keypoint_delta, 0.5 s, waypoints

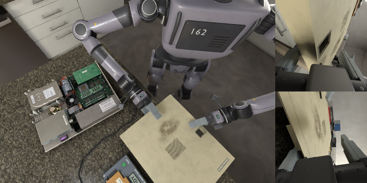R 91 620 164, 63 23 -74, 15 -97 -18, 94. L 277 653 134, -86 47 -22, -45 -88 -13, 94. Camera 1598, 2 91 42, 100 -3 0

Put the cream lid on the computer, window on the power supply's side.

R505501494515415482489551511 L504499501499500501499500500
